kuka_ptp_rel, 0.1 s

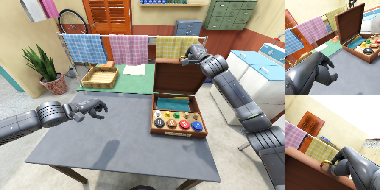R joints 59 32 -39 93 14 -49 46, 689 -183 1215, 72 16 -68, 69 -1 72, 0, tips 15 42 124, 17 51 124, 7 45 63, -10 43 56, -22 42 51. L joints 35 80 -50 129 50 -33 50, 415 235 1021, 18 -33 -93, -93 24 -27, 10, tips 15 -29 124, 15 -64 125, 6 -43 74, -10 -40 66, -21 -39 59. Torso joints 376. Base. Head 5 42. Camera 79 8 1474, 74 6 -67, 9 -100 0

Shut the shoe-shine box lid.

R: PTP_REL {A1 -1.57, A2 0.83, A3 0.50, A4 2.88, A5 -0.73, A6 -1.22, A7 0.84}
R: GRIP(0.3)
L: GRIP(10.1)
